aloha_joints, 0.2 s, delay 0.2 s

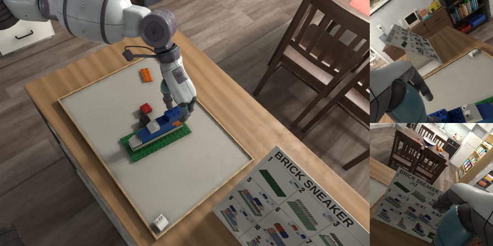R joints 122 67 -39 104 -102 105 -152, 671 -452 365, 0 0 -100, 100 0 0, 119, tips 21 -14 152, 30 130 154, 6 130 155. L joints 138 35 -95 84 124 -61 -39, 813 24 146, 0 -3 -100, -13 99 -3, 22, tips 21 -29 153, 23 -87 155, 9 -55 85. Torso joints 284. Base. Camera 506 -319 848, 37 36 -85, 82 -56 12
[2.414, 0.611, -1.665, 1.466, 2.156, -1.070, -0.688, 0.18, 0.021, -0.029, 0.153, 0.023, -0.087, 0.155, 0.009, -0.055, 0.085, 2.121, 1.174, -0.673, 1.812, -1.779, 1.835, -2.652, 1.00, 0.021, -0.014, 0.152, 0.030, 0.130, 0.154, 0.006, 0.130, 0.155, 0.284, 0.000, 0.000, 0.000]

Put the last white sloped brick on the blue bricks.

[2.602, 0.608, -1.888, 1.763, 1.823, -0.754, 0.091, 0.19, 0.021, -0.029, 0.153, 0.022, -0.086, 0.155, 0.008, -0.054, 0.091, 2.119, 1.173, -0.674, 1.810, -1.780, 1.833, -2.653, 1.00, 0.021, -0.014, 0.152, 0.030, 0.130, 0.154, 0.006, 0.130, 0.155, 0.285, 0.000, 0.000, 0.000]
